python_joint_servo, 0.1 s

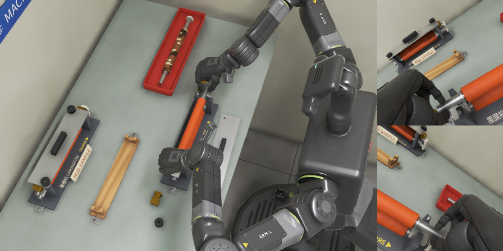R joints 128 51 -111 128 -111 68 -96, 468 -153 113, 0 10 -100, 100 0 0, 4, tips 15 32 124, 16 57 126, 7 45 63, -10 42 56, -22 42 51. L joints 130 52 -113 129 68 -66 85, 467 156 112, 0 -11 -99, -100 0 0, 4, tips 15 -33 124, 17 -58 125, 6 -45 63, -10 -43 56, -22 -42 51. Torso joints 180. Base. Camera 219 784 1456, 16 -49 -85, -95 -33 1
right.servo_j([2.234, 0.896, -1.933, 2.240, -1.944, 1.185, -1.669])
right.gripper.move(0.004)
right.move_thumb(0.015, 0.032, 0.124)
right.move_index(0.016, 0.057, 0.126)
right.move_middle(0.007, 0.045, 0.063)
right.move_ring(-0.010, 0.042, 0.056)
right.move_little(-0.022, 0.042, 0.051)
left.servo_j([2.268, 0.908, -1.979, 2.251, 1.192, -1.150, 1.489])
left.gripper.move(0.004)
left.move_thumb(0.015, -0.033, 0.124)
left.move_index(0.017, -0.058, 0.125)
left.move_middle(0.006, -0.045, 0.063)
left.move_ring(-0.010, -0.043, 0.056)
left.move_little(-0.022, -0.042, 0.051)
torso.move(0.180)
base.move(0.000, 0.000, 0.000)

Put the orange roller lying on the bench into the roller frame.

right.servo_j([2.228, 0.895, -1.935, 2.237, -1.952, 1.182, -1.668])
right.gripper.move(0.000)
right.move_thumb(0.016, 0.049, 0.119)
right.move_index(0.019, 0.040, 0.118)
right.move_ring(-0.011, 0.042, 0.056)
right.move_little(-0.021, 0.041, 0.051)
left.servo_j([2.262, 0.908, -1.981, 2.252, 1.184, -1.148, 1.492])
left.gripper.move(0.000)
left.move_thumb(0.017, -0.049, 0.118)
left.move_index(0.019, -0.044, 0.119)
left.move_ring(-0.011, -0.043, 0.055)
